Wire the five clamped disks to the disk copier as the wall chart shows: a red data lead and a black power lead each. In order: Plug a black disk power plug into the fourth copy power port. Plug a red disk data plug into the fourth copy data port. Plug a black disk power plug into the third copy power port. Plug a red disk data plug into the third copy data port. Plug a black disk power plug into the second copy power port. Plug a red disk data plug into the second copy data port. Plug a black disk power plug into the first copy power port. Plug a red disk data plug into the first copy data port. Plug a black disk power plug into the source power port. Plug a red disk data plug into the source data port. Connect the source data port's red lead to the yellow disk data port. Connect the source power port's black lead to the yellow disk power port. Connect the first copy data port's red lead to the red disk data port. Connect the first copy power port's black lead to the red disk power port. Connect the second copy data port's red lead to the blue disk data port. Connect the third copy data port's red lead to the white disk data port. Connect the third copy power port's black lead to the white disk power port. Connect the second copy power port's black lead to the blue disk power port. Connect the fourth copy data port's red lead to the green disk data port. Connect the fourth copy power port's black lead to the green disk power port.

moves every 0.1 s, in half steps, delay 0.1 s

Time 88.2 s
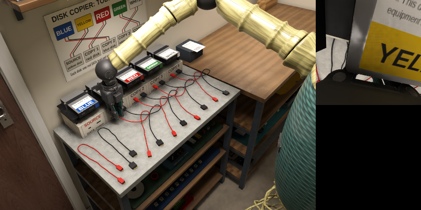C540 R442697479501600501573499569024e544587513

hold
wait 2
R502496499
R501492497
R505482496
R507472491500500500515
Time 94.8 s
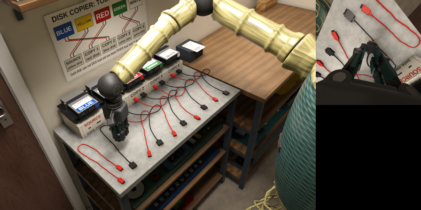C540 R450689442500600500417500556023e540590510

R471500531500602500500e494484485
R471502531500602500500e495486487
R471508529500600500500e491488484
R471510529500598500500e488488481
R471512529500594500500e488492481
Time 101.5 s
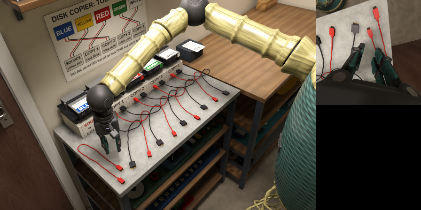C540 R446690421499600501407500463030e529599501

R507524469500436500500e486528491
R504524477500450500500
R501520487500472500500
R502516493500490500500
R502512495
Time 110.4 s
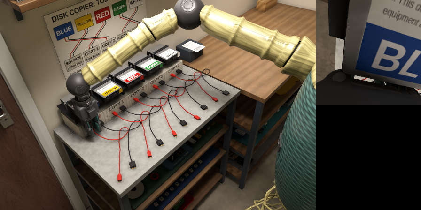C540 R419696455502600499572500569024e525595493

R512464487500498500506
R521458472500490500500
R532462457500476500500
R538470448500452500500e514480509
R538480444500430500500e511492511
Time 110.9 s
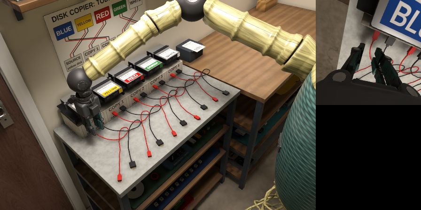C540 R426686446501600499557500582030e528587494

R537488442500416500500e506498509
R537494440500408500500e502502506
R538500438500404500500e500508504
R536502438500404500500e497514503
R534504439501400502500e496514501
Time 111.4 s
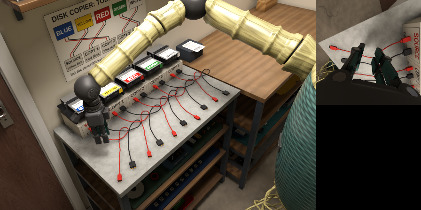C540 R437685430501600501472500596030e529588495

R533506437501400502500e494518500
R533510437500402500500e490520497
R533516437500404500500e490520496
R530518441498412501500e489522494
R528522446498418501500e486526493
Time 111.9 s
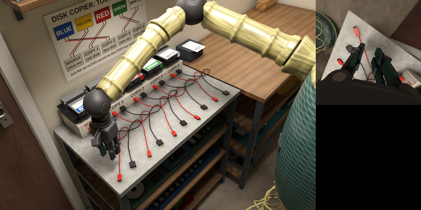C540 R446689413500600501406500535030e526593494

R523524454500432500500e486526491
R518526463500446500500e487522490
R513526473500466500500e491520493
R507522484500484500500e494514496
R503516492
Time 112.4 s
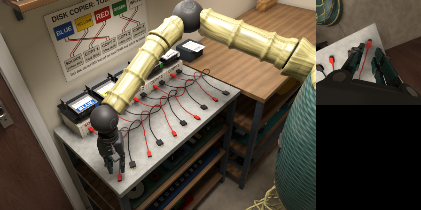C540 R450696404500600501400500491030e523599492

R501510497498498501500
R502506499
hold
hold
hold
hold
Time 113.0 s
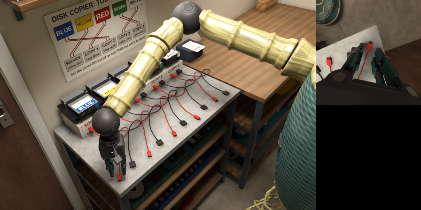C540 R450697404499600500400499490030e523600492

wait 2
R498512507500500500496
R497522514
R498526512
R500524504
R502518499
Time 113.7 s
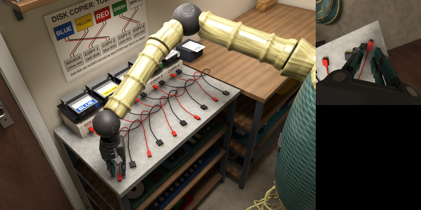C540 R450703406500600500400500490026e523602493

R502512499
R500506500
Re498508501
hold
hold
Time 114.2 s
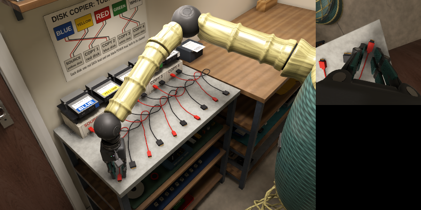C540 R450704406500600500400500490026e522604493

R502500499500498500474
hold
hold
hold
hold
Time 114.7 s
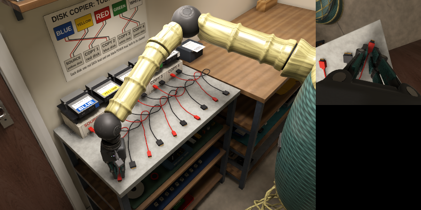C540 R450704406500600500401500490014e522604493

R499500498
hold
R500500500
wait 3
R500494500
R500486500
R501466502
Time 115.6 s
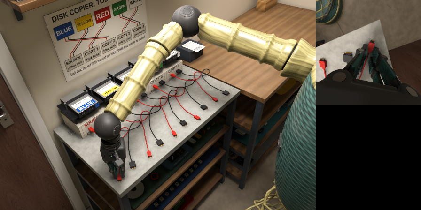C540 R450703406500600500401499490014e523603493

R500446506500506500500e512472508
R502428516499530498500e520458513
R503420529499554498500e526448516
R502418542499574498500e532446522
R504426554501584497500e537444524
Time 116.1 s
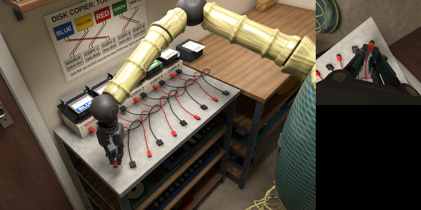C540 R451684412499600500404500527014e529591497

R504438565501590497500e543444526
R505448571499596498500e546448529
R504458580499598498500e547456531
R504466585499598498500e544462530
R501476588500600500500e543466526
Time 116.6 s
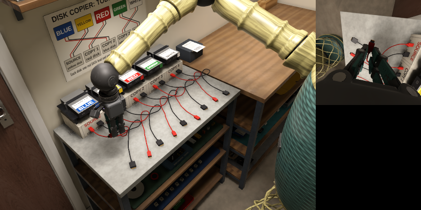C540 R452670433500600499464500593014e542577506

R499484589502598499500e539470523
R497492589499594498500e534476521
R493498591499592498500e531480518
R490508588500584500500e523490515
R486512583502574499500e515496511
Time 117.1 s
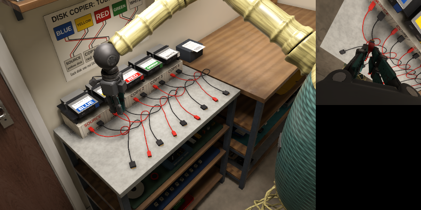C540 R450669458500600499550501587014e551572511

R483518571502552499500e506504509
R481520559502530499500e499512509
R482518542
R485516527501504502500
R490510517
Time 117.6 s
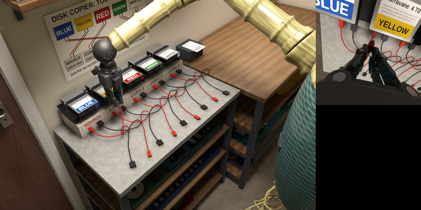C540 R445673473500600500572500569014e551575514

R493504509
R495502504
hold
hold
R500500500
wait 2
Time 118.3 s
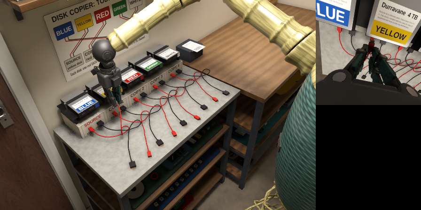C540 R444674475500600500572500569014e550575514

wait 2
R499498498503500501500
R498498501503500503500
R494498502
R493498505
R494498507
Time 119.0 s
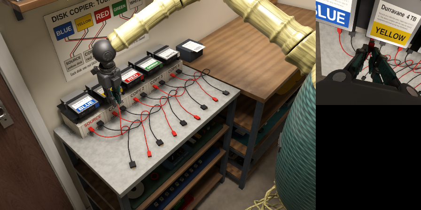C540 R443674475498600502572500569014e550575513

R493500509
R489500511
R486502514
R486502514
hold
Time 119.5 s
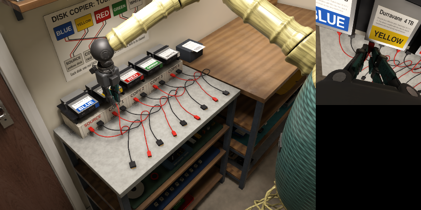C540 R442674477499600501572500569014e549576513

R496502501
R499502498
R501502497
hold
hold
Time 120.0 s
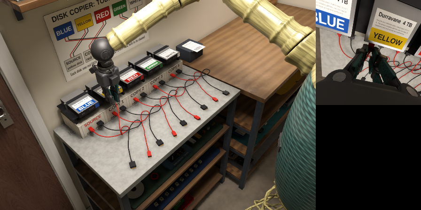C540 R442674477498600502572500569014e550575513

R499500496500500500510
hold
R501500497
R503500501
hold
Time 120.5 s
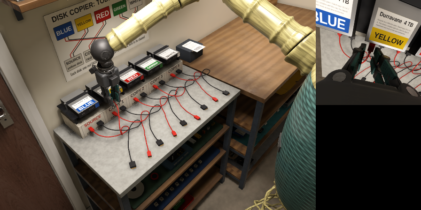C540 R442674477498600502572500569024e550575513

hold
hold
R499496498e501506504
R501488497
R506476493
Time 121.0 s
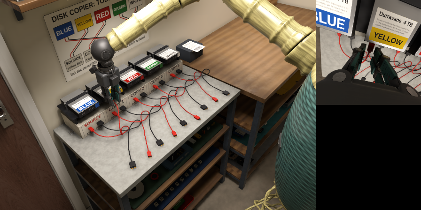C540 R442674477498600502572500569024e550575513

R512464482500500500515
R520464464500494500500
R527472448500484500500e509480496
R529486439499462498500e505494502
R529500437499438498500e500506504
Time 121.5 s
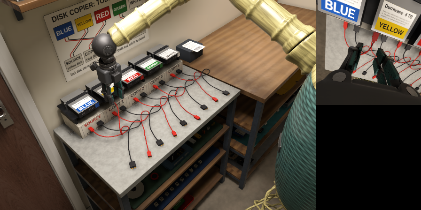C540 R447666468498600502565500576039e553570512

R524512437500422500500e493518505
R522518435500414500500e488522503
R521524434499412498500e481528501
R519528434502408499500e478532500
R515530436500406500500e476536499
